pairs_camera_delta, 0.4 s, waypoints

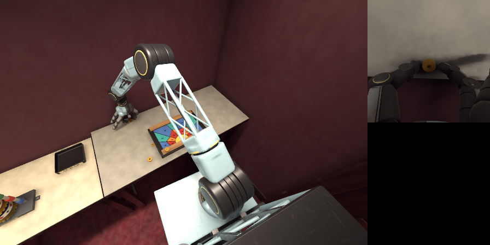R -415 -24 1076, -4 57 82, -86 39 -32, 39, tips 0 -32 176, 30 124 157, 0 30 178, -30 125 157. Base. Head -24 52. Camera 1706, 0 -62 -79

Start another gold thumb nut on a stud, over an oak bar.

position x=+0 y=+1 z=+2 rotation rx=+0.0 ry=-0.1 rz=+0.0 grip=-8 thumb thumb_x=+0 thumb_y=+5 thumb_z=+0 index index_x=+0 index_y=+1 index_z=-1 middle middle_x=+0 middle_y=-5 middle_z=+0 ring ring_x=+0 ring_y=+0 ring_z=+0 | base forward=+0 left=+0 turn_left=-0.1
